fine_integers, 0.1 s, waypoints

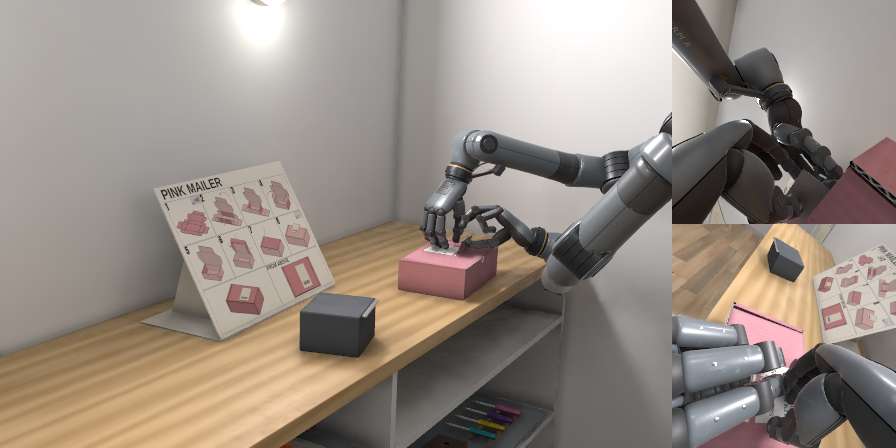R 628 -43 939, -6 -16 -98, 36 92 -17, 25, tips 16 26 124, 25 67 125, 6 67 125, -14 67 121. L 578 -31 965, 79 53 -32, -37 -1 -93, 28, tips 17 -23 124, 25 -67 124, 6 -67 125, -13 -41 66. Base. Camera -141 1747 1406, 50 -84 -22, -85 -52 2
62837,-4292,93947,-5694,-30486,2684,2468,1642,2600,12358,2534,6715,12488,560,6720,12480,-1440,6732,12075,57827,-3061,96452,-16048,10711,-5296,2761,1722,-2306,12367,2535,-6707,12443,560,-6727,12457,-1314,-4060,6642,0,0,0

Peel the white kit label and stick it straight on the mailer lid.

62837,-4439,93454,-5787,-30411,2816,2430,1655,2614,12358,2560,6507,12439,560,6700,12473,-1410,6689,12069,57857,-3052,96435,-16076,10542,-5236,2670,1685,-2395,12352,2513,-6716,12441,560,-6724,12401,-1336,-4070,6594,-3,1,-2
